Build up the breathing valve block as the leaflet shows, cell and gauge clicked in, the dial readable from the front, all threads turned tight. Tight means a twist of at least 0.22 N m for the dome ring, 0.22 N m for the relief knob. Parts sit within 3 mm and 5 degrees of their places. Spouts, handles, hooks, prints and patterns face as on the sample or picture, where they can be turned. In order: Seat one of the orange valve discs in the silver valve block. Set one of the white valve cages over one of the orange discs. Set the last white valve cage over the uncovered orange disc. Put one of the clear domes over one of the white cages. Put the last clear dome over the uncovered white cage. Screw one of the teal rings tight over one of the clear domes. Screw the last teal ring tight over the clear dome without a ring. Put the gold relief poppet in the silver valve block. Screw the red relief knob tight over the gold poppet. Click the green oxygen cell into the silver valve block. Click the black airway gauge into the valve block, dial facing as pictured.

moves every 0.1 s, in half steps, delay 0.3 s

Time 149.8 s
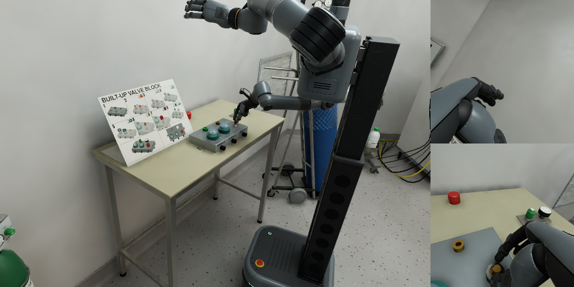C528 R535639588462592486491511599015t516525624i525568625m506544567r487542560e642608588 L490515528456521587588532536096t517513622i529394623m506393625r482393621e555517410

R433496547508476492500r500500502e439498547
R426502550509472490500e436494550
R426506552511470490500
R426508550511468490500
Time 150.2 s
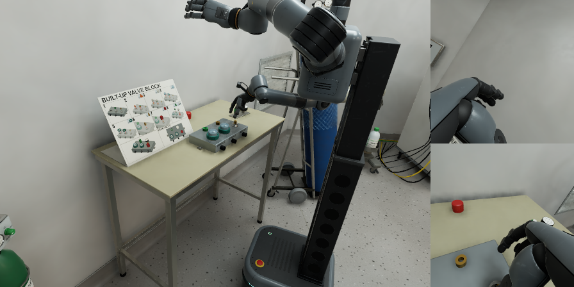C528 R527634594465593486483508598039t516508624i527584625m506543574r487540566e632609594 L490515528456521587587532536096t517513622i529394623m506393625r482393621e555517410

R427508548511468490500
R425508548511468490500
R425512548511468490500e438470545
R424512549510468492500
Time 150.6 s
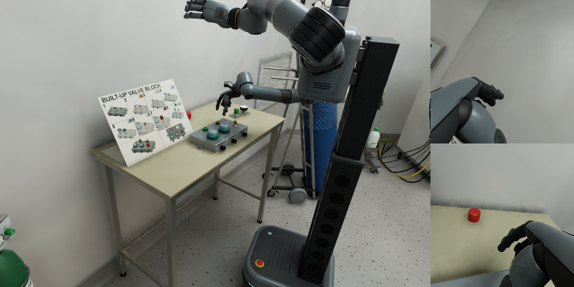C528 R512635603475596486464504593041t516507624i527585625m506544574r487540567e622607602 L490515528456521587588532536096t517513622i529394623m506393625r482393621e555517410

R425512548510468492500
R427512546511468490500
R427514546511468490500
R425516546511468490500
